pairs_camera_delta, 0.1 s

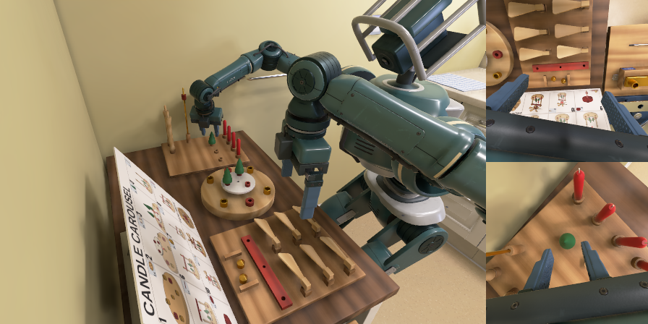R -128 -115 1082, 4 55 83, 99 11 -12, 43. L 98 51 514, -2 83 55, 15 55 -82, 110. Base. Camera 1388, 2 -83 -55

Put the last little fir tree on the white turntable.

R: position x=+1 y=+10 z=+16 rotation rx=+0.0 ry=+0.1 rz=-0.1 | L: position x=+0 y=+0 z=+0 | base forward=+0 left=+0 turn_left=+0.0
